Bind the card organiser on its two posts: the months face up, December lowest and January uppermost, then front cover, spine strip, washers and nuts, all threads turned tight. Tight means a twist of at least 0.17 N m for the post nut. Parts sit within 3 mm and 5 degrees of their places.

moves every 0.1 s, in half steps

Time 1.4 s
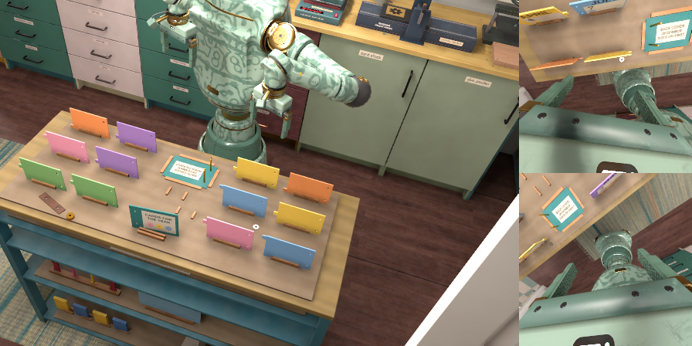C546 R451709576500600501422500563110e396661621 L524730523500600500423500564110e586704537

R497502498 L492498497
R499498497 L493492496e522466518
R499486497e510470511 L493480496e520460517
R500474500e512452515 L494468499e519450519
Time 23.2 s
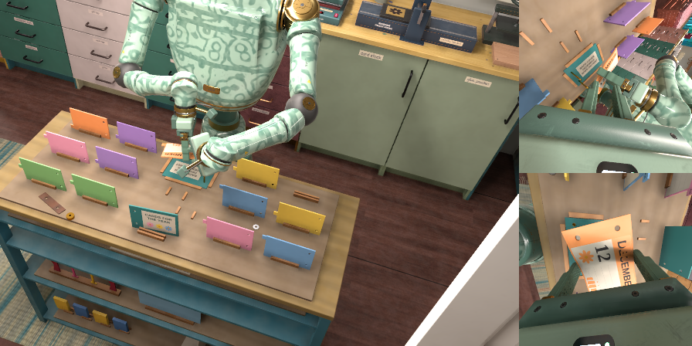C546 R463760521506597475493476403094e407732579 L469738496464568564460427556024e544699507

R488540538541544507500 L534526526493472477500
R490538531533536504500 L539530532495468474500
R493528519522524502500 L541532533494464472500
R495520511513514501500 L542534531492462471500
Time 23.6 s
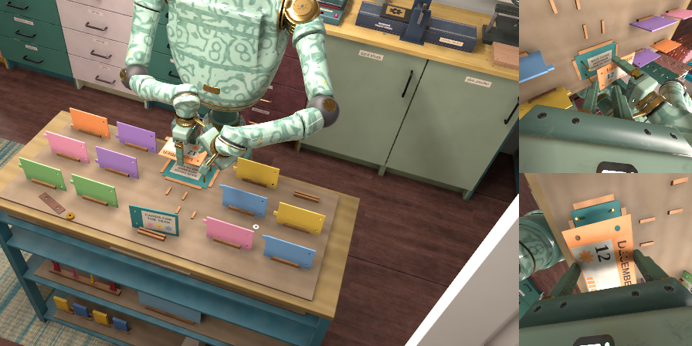C546 R461767526500600496471496404094e413733579 L478744503464579550433441545024e560701510

R500512504506506501500 L540532530494466472500
L537528528496470476500
R500504500 L531524522496474481500
L523518517495482485500
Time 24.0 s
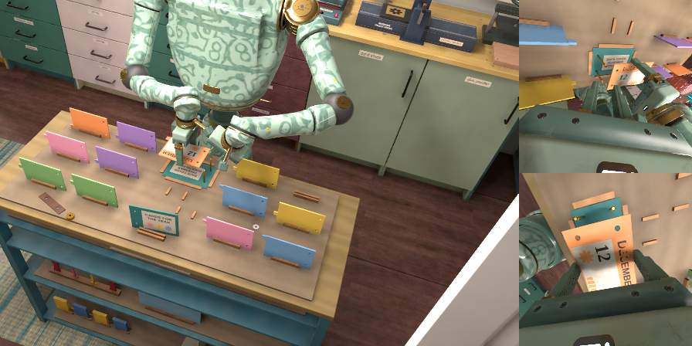C546 R461768527499600498469498405094e414733578 L485749508468586539416455531024e571700513

L513510510498490492500
L507506504500496496500
hold
hold
hold
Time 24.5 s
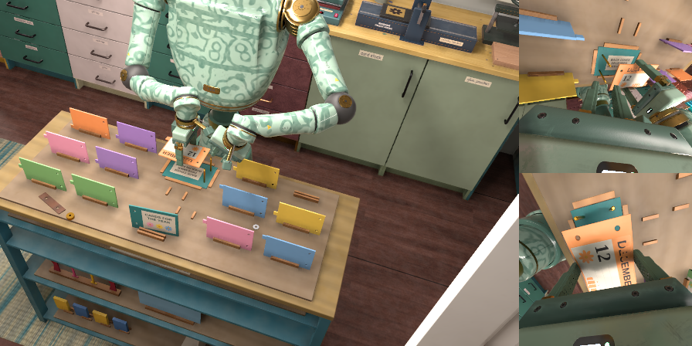C546 R461768527499600498469498405094e413733578 L487750509469588537414458528024e572700514

hold
L499502502
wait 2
R508506498
R517510496501500498500
R522512490503500499500
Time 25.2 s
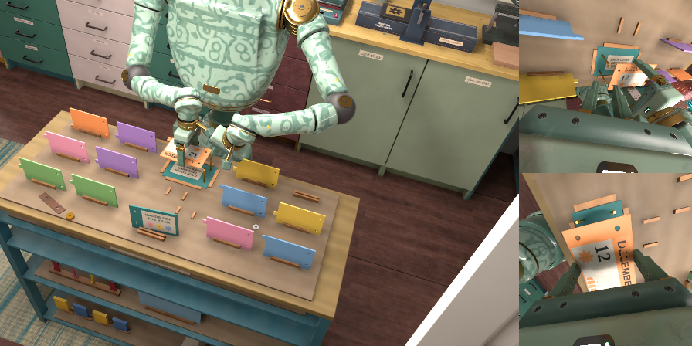C546 R463769526500600498469498405094e415733578 L487750509469588537414458528024e572700513

R525512490503500499500e528500489
R519512493
R508510498501500498500
R503510499
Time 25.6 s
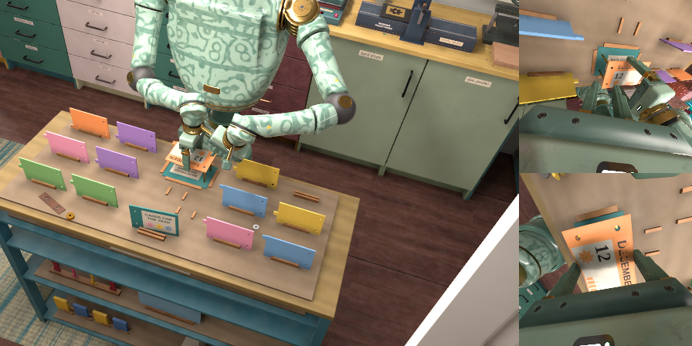C546 R467771525500600500469500405094e419733576 L487750509469588537414458528024e572700513

R500514500500500500500
R500514500
R500510500
R499506502
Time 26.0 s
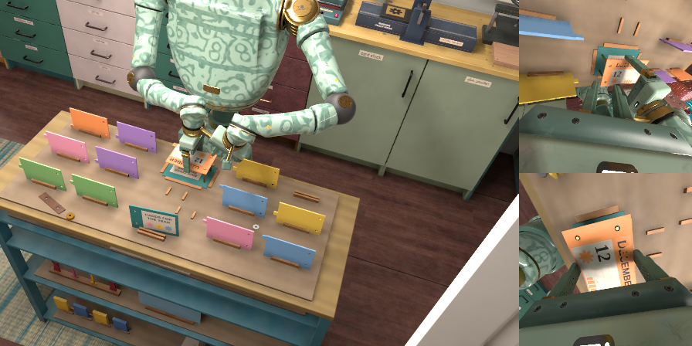C546 R467773524500600500469500405094e419733577 L487750509469588537414458528024e572700513

R499504502
R500504500
hold
hold
hold
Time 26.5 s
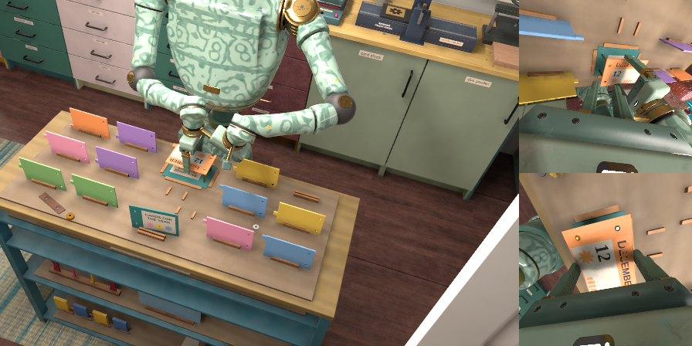C546 R467773525500600500469500405094e419733577 L487750509469588537414458528024e572700513

R500508500 L503500499497506501540
R500516500 L508500498494512501540
R499528502 L514500497490524501540
R500536500 L519498496487536499540
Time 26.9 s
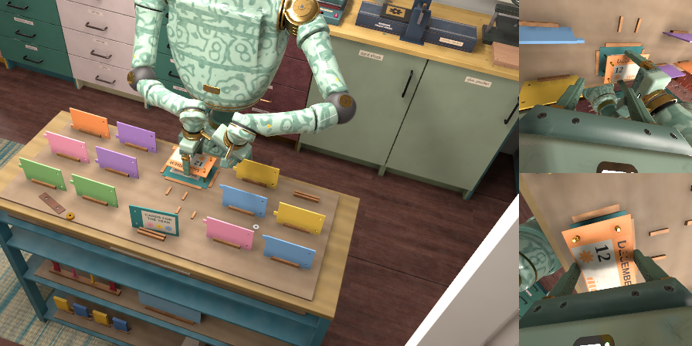C546 R467777524500600500469500405094e419734578 L489750508474590536419459542087e572699513

R500540500 L525496494484546499537
R502538501 L529496492480556502500
R501528503 L535496489476564501500e501494498
R501518503500500500516 L538496488474568500500
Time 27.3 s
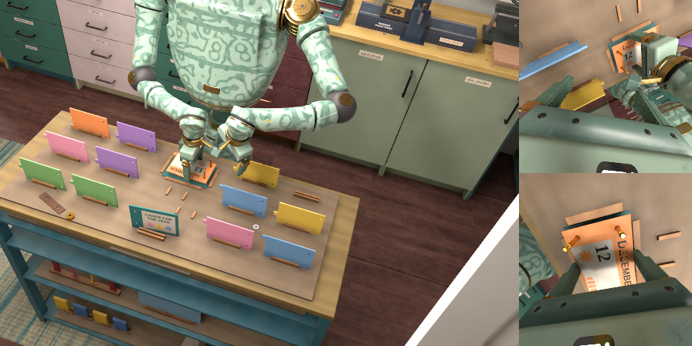C546 R467784524500600500469500405094e419734579 L496748506488595529447469579110e572697512

L536494487474570500500
R500504500 L535494486474570500500
L535494486476568501500
L532496487477564502500
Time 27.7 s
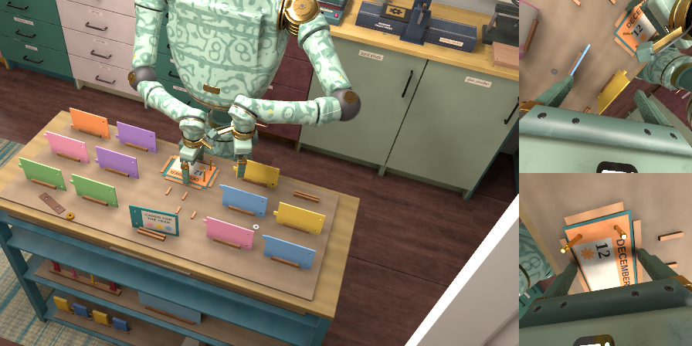C546 R467784524500600500469500405110e419734579 L504747503498599513496487599110e575696513

R500496500 L526496488478554501500
R500488500 L522496490481546500500
R500466500 L517496492487536499500
R500444500 L510500495493524500500
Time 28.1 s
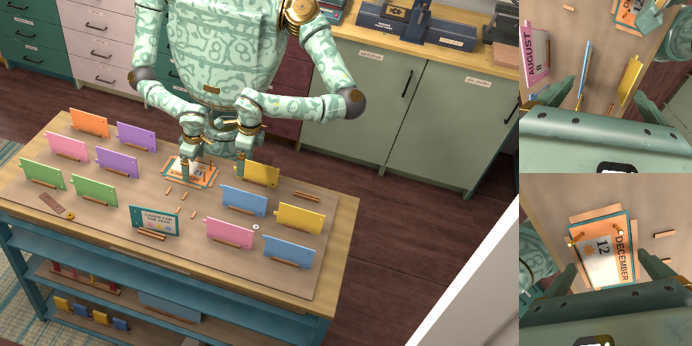C546 R467778525500600500469500405110e419734578 L508745500500600501528499596110e579696515

R500422500 L506502499496512500500
R498408499500500500500e474470455
R482414496e438446438 L500502500500500500500
R457432497e414434442
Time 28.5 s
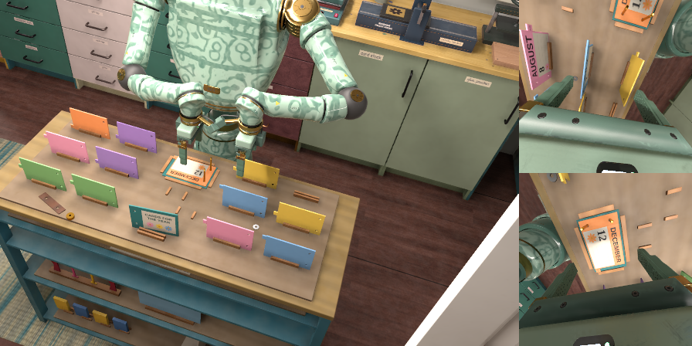C546 R465762524500600499469499405110e413728570 L508745500500600500531500595110e580696515

R428462498e410446474
R402488498503500499460e414470513
R379500498501500498460e417486538
R364504495500500500460e419490553
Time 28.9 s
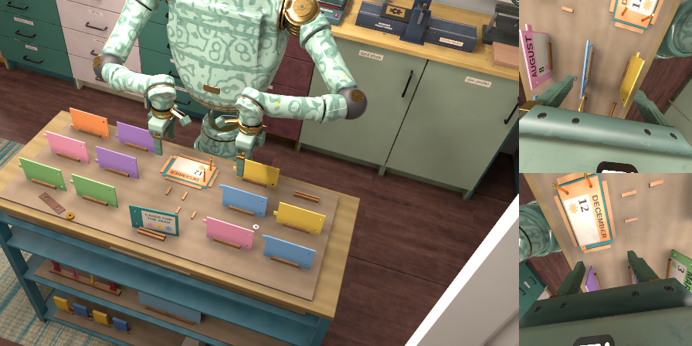C546 R445756524501600500470500405077e394721572 L508745500500600500531500595110e580696515

R356506493502500501460e427488556
R355506494502500501468e436486554
R368504496e447486547
R386504497e460486538
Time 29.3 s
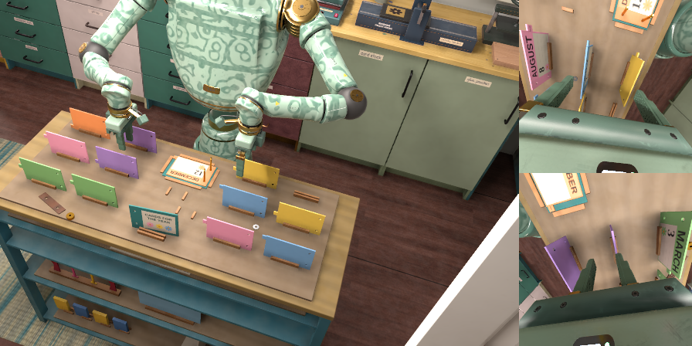C546 R411756522501600500470500405036e381719584 L508745500500600500531500595110e580696515

R412504497e471488527
R440504498
R468502499
hold
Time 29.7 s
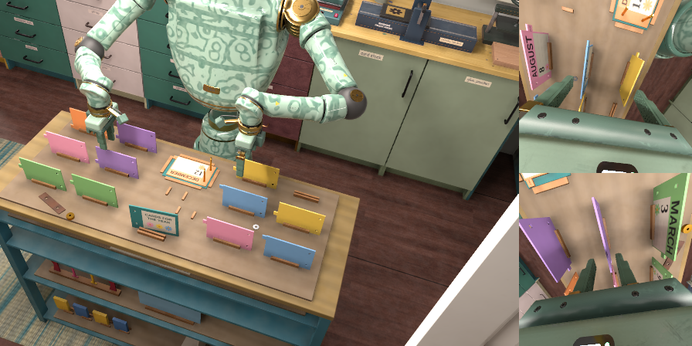C546 R400757522501600500470500405036e376717588 L508745500500600500531500595110e580696515

R500502500
hold
hold
R501514498
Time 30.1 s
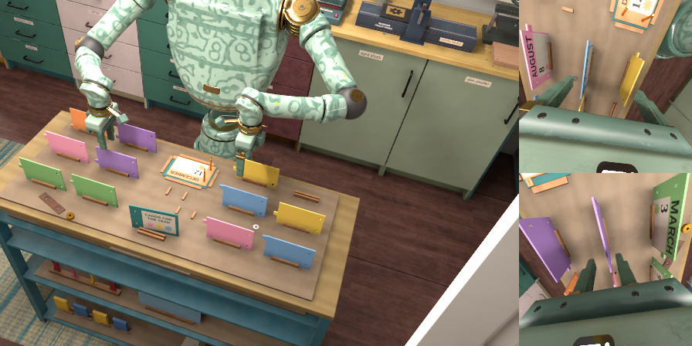C546 R400757521500600500470500405036e376717588 L508745500500600500531500595110e580696515

R501528498
R501540498
R502546497
R504538498
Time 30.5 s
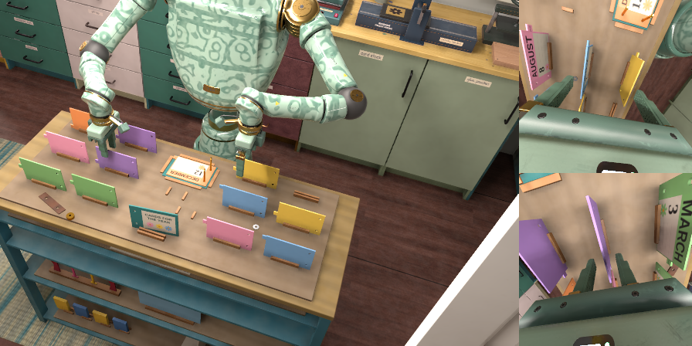C546 R400765521501600500470500405036e380721589 L508745500500600500531500595110e580696515

R502524501499500502464
R499512502
hold
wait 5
R500500500
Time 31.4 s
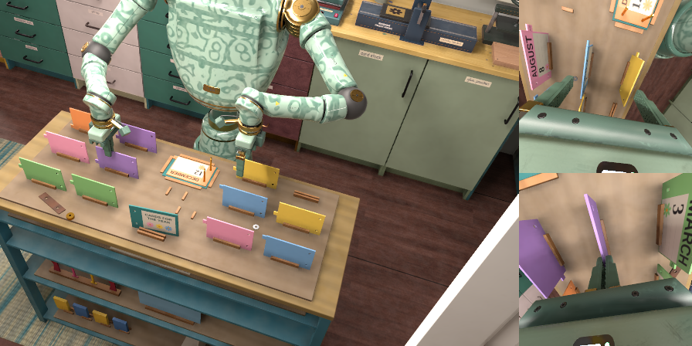C546 R400767521500600500470500405003e381722590 L508745500500600500531500595110e580696515

R500490500
R500474500e493492496
R500446500 L494500501496500502500
R501422498 L483500504491500504500e493510500
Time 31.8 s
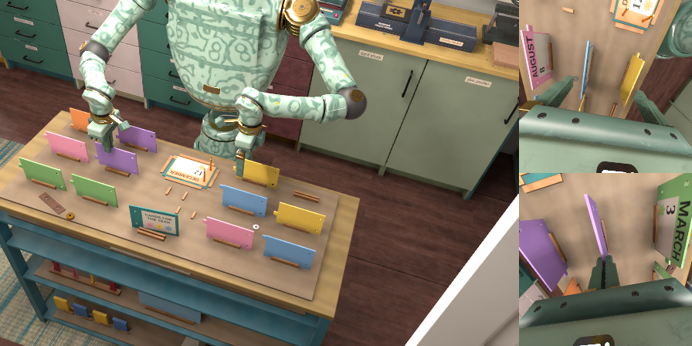C546 R400760521500600499470499405003e379720589 L508745500499600499531501595110e580696515

R506414499505504496500 L461498509477500507500
R518414497508510491500 L438494513463504510500
R538430496517518485500 L415490520453514515500
R557456496525526478500 L398486524449526522500
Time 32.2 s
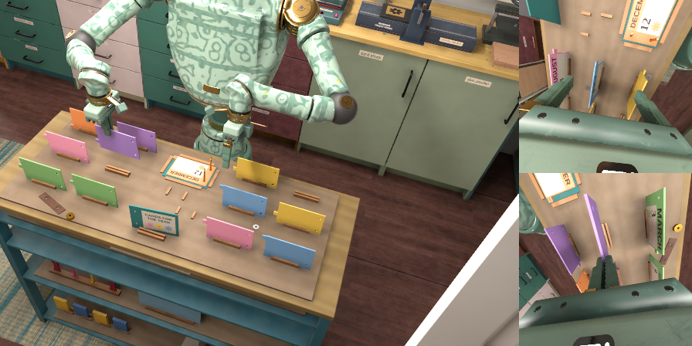C546 R403744520504600503465505407003e372707580 L498744502493598479533522592110e572702515

R576480491534536472500 L388484529451542526500
R590500488539542468500e533488447 L387484533455556526500
R598508486541544464500e543506454 L399484534469564523500
R601510485539546463500e544514464 L417490531482566517500
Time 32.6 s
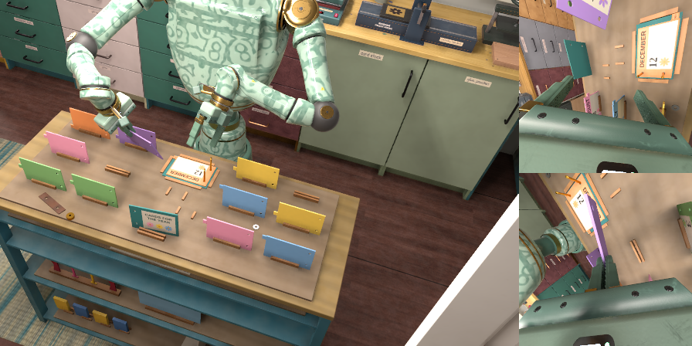C546 R424741518534590528444543429003e378704569 L471739510460580456554560559110e563710517

R597508485538544465500e543518473 L441500520492558509500
R588508484536540468500e540522480 L460510508497546505500
R570506487528532475500 L472522499501528503500
R553504491522524480500 L478528493502514501500
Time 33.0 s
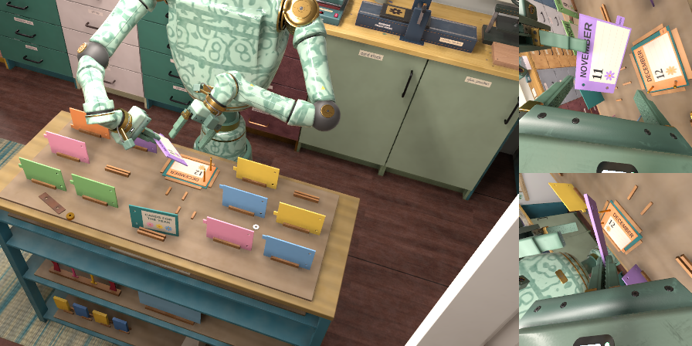C546 R442742514562570536441571462003e387708564 L461741513443577469567564536110e563709515

R529504495512514489500 L484524492
R513504499503506495500 L492518495
R504502500 L497510498
hold
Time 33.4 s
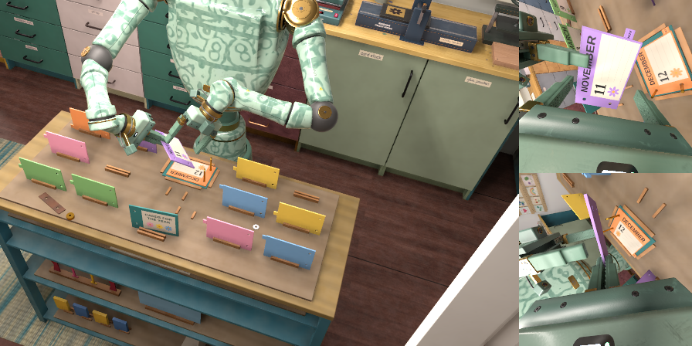C546 R446742514568564535443577470003e389710564 L458744511443577471568564535110e562710516

R500502500500500500500 L500502500
hold
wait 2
L493506500
L484512499499502502500
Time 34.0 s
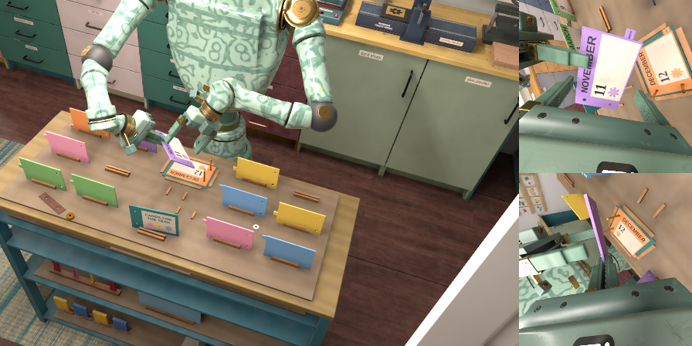C546 R446742513568564535443577470003e389709564 L458745511443577471568564535110e561710516

L478516498
L476516497499502502500
L482514498
L492510497
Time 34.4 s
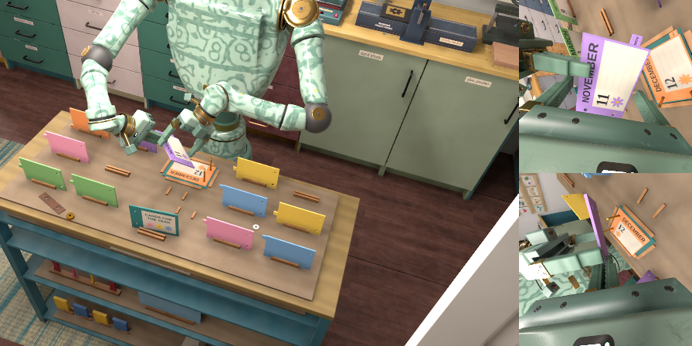C546 R446742513568564535443577470003e389709564 L453747511441576471568565533110e558712516

L498506499
hold
hold
L502502501500500500484
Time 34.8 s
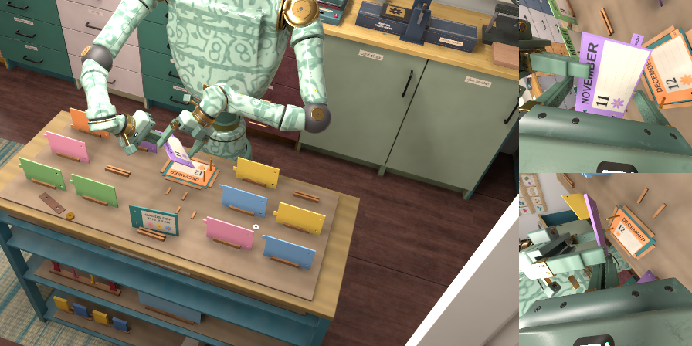C546 R446742513568564535443577470003e389709564 L453748510441576471568565533110e557712516

hold
hold
L499502502
hold
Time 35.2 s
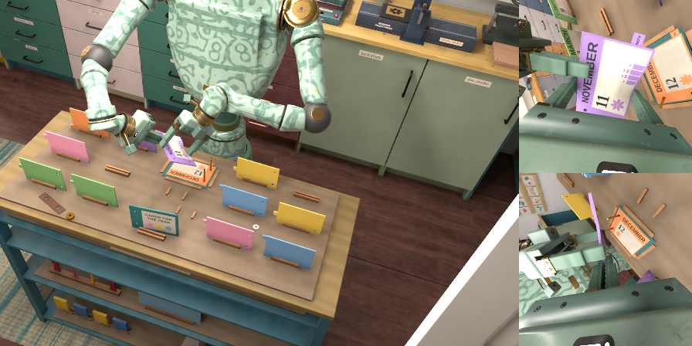C546 R446742513568564535443577470003e389709564 L453748510441576471568565533094e557712516

hold
R500502500500500500521
hold
hold
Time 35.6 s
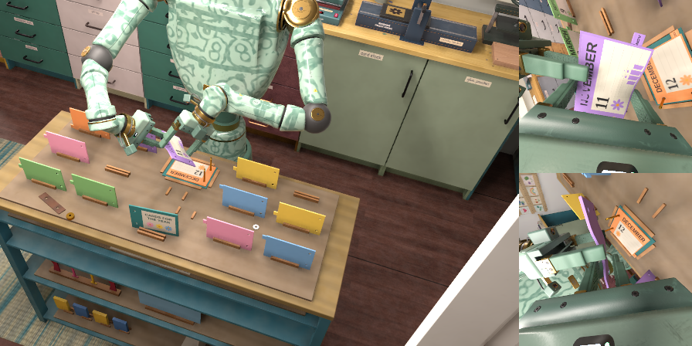C546 R446742513568564535443577470024e389709564 L453748511441576471568565533094e557712516

hold
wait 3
R490492496
R478482491
R465476488496498502500
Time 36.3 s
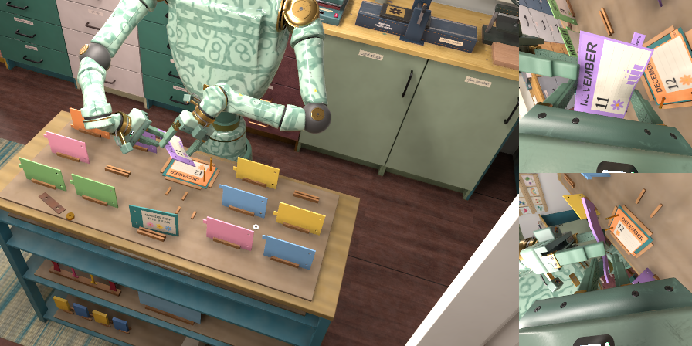C546 R443739512568565535443576470024e388708563 L453748511441576471568565533094e557712516

R457474490494492506500
R457486504487484513500 L501508506505494496500
R458502521477476518540 L505514510510486492500
R456516536470468526540 L508522517517478485500
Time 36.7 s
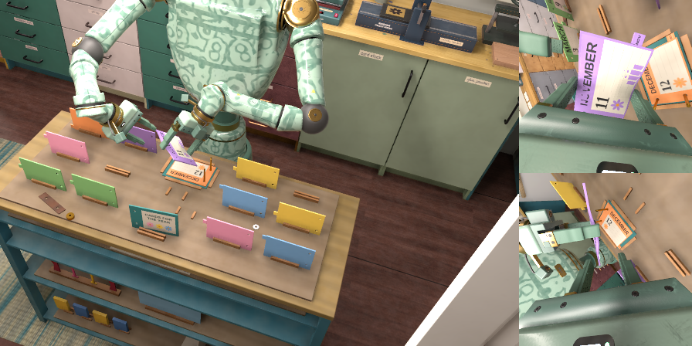C546 R433737514555576534441564452060e383703563 L453750512447580472568560542094e555713517

R449522544464460532540 L513530525524468477500
R445524546460456534540e465510544 L516538531531458472500
R444526545459454536525 L517544537536452468500
R447522543459456536500 L518546539537450467500
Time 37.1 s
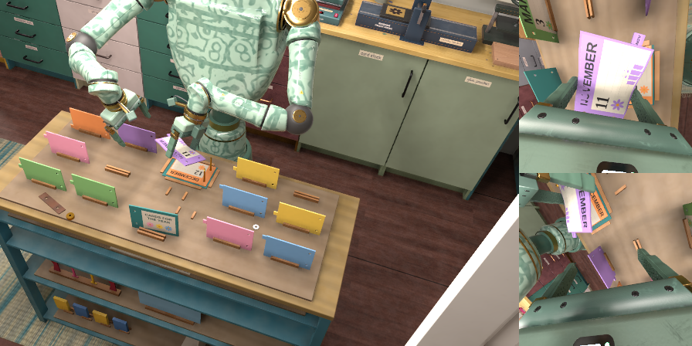C546 R423742523527594523448534422110e376705573 L456757518470593479561536570094e545715517

R452518539463460533500 L518546539535450467500
R461516532470466526500 L516544538532456471500
R469512523478474520500 L513538532528464475500
R482508514487486513500 L510530522521474482500
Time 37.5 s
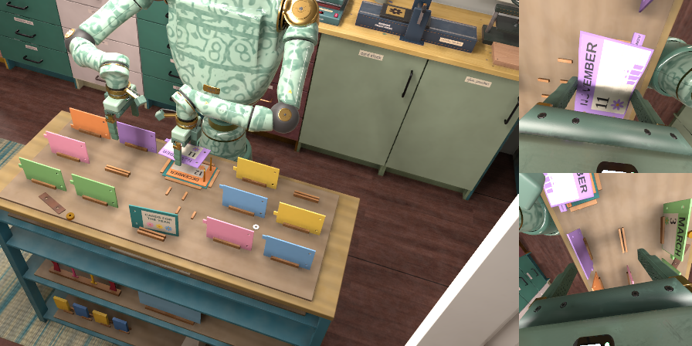C546 R414745530503600502467503406110e371709585 L460767526496600497538504592094e535716519

R493504507494494506500e500506512 L506522513511484490500
R498504503 L503514507505492496500
L501508503
hold
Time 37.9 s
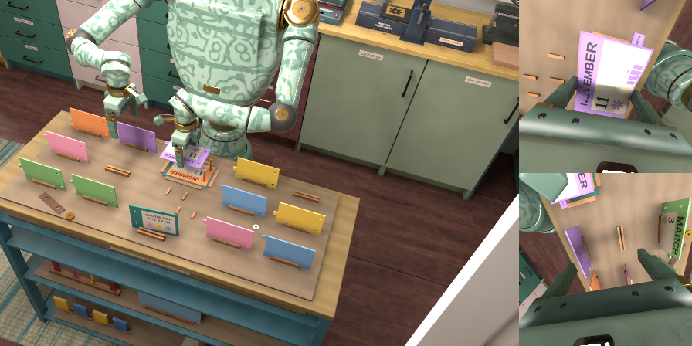C546 R413745531500600500469500405110e371710587 L461770528501600502531498595094e533717519

hold
hold
L500502500
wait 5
L507504497
L515506495
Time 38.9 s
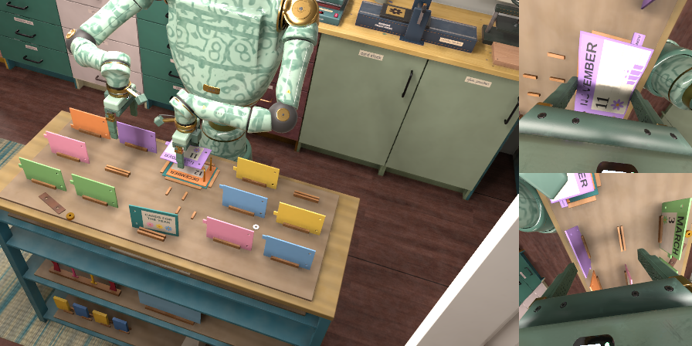C546 R413745531501600500469500405110e371710587 L461770527501600502531498595094e533717519

L520510494500502500500
L521510492
L515508495
L507508497
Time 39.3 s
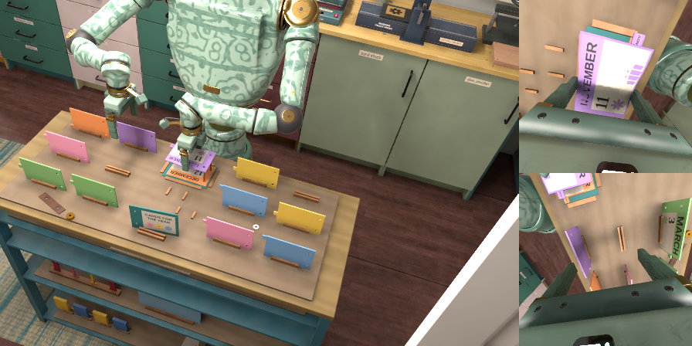C546 R413745531501600500469500405110e371710587 L465771526501600502532498595094e537717519

L503510499
R500502500 L502512501
L500514500
L500512500
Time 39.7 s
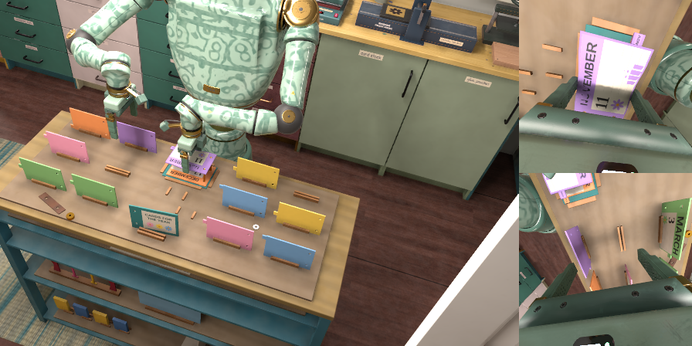C546 R413745531500600500469500405110e371710587 L465774526501600502532498595094e538718520

hold
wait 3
L500504500
hold
hold
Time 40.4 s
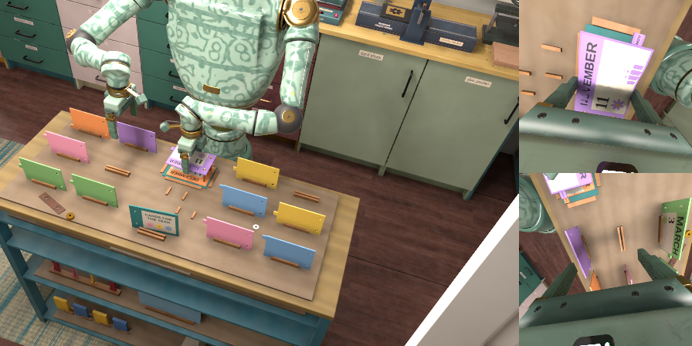C546 R413745531500600500469500405110e371710587 L465774526501600502532498595094e538718520

hold
L500508500
L500516500
L502528501
L502536501
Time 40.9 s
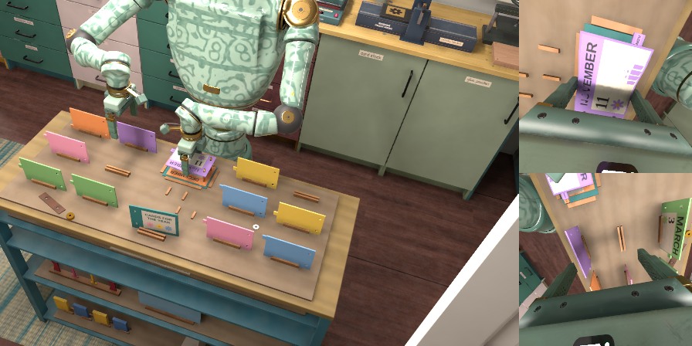C546 R413745531500600500469500405110e371710587 L465777526501600502532498595094e538720522

L502538501
L500536500
L500528500
L500518500500500500516
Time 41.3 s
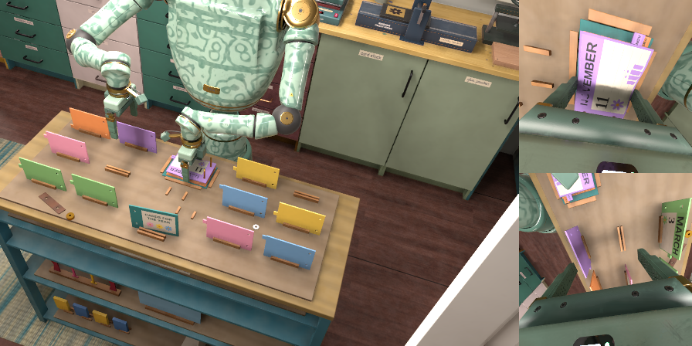C546 R413745531500600500469500405110e371710587 L465784526501600502532498595094e537722524

L500510500
hold
hold
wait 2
L500504500
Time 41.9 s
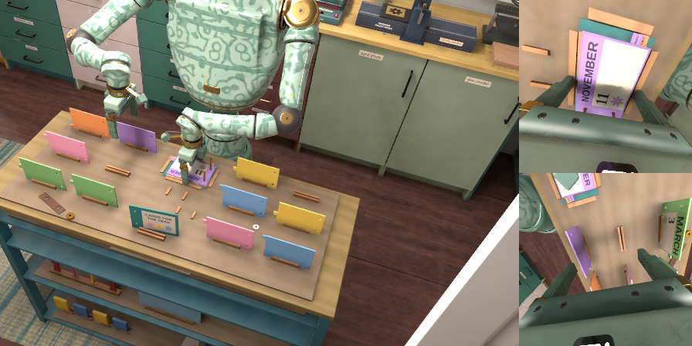C546 R413745531500600500469500405110e371710587 L465785526501600501532499595110e537722525

L500500500
L500490500
L499466502
L499442502
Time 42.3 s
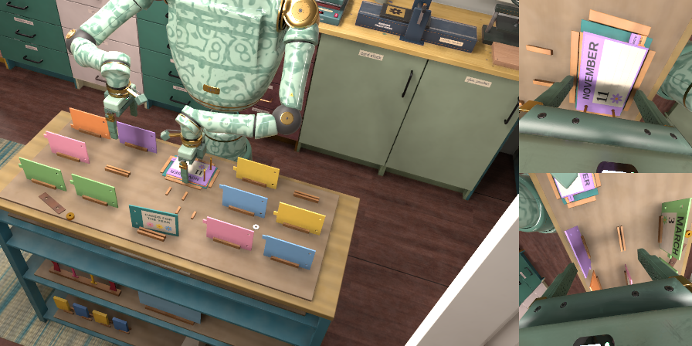C546 R413745531501600500469500405110e371710587 L465781526501600502532498595110e538721523

L500420500
L504408500500500500460e503460464
L523414498500500500460
L548430495500500500460
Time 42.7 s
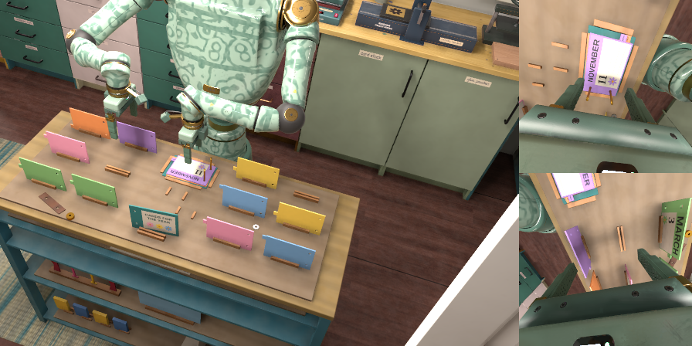C546 R413745531501600500469500405110e371710587 L467763525500600502532498595070e540713516

L581458491500500500466
L609484488
L627498485e628486514
L636502486498498499500
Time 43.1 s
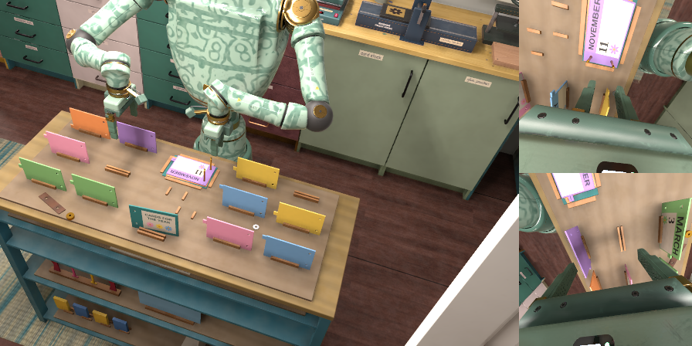C546 R413745531501600500469500405110e371710587 L485757523500600501532499595036e562708515

L628504488
L608502490
L575502493
L544502494
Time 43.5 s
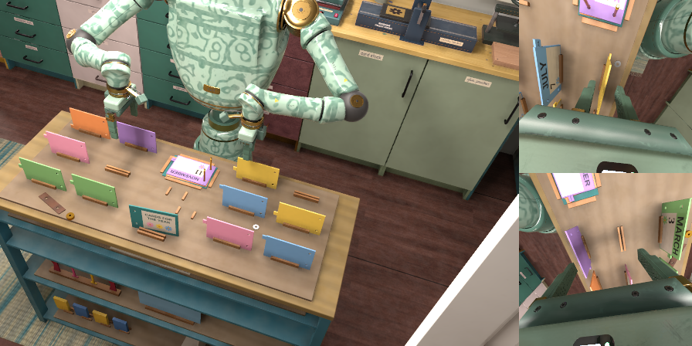C546 R413745531501600500469500405110e371710587 L512757520500600500531500595036e585703522

L518502497498500499500
hold
L502504501
hold
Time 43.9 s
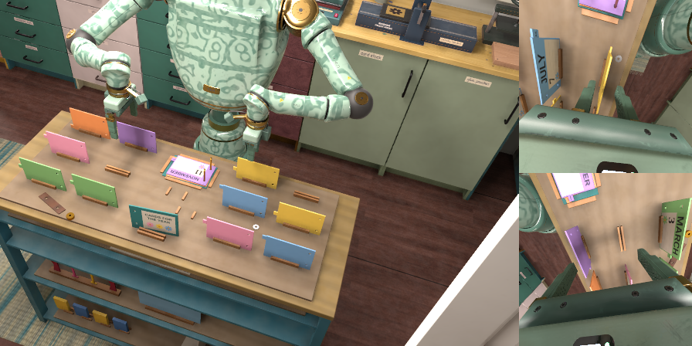C546 R413745531500600500469500405110e371710587 L514757520500600500531500595036e587702524

hold
hold
L497514501
L496528502
L496538502
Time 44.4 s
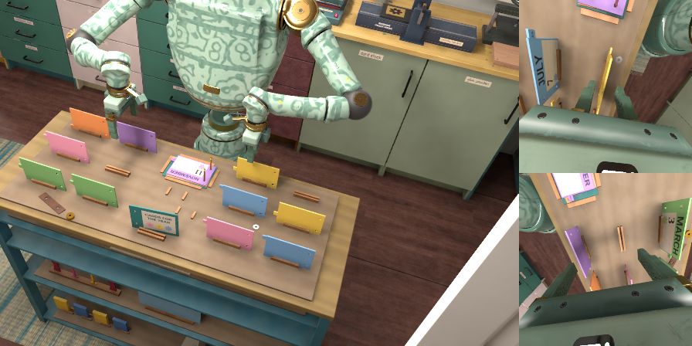C546 R413745531500600500469500405110e371710587 L514759520500600500531500595036e587703524

L497544501
L497538501
L499524502500500500464
L500512500
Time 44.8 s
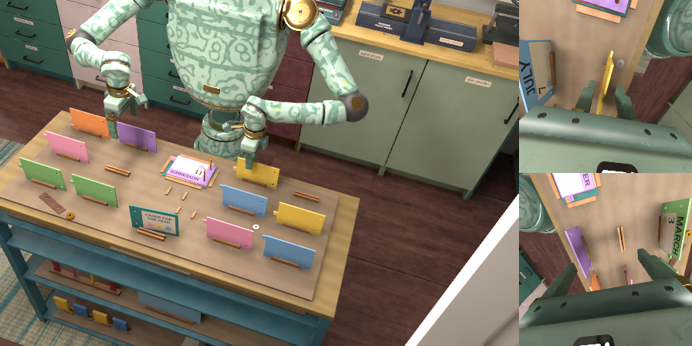C546 R413745531500600500469500405110e371710587 L513767520500600500531500595036e585707526

hold
hold
hold
hold
